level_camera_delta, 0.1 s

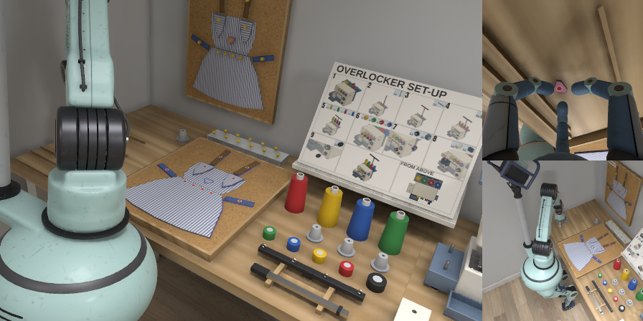R -414 662 1147, 0 100 0, 100 0 -3, 30, tips 0 -23 132, 20 12 132, -20 12 132. Base. Camera 668, 5 49 87, 100 -9 0

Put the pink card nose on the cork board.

R498513497500497500501t500499500i500500500m500500500 B500500500
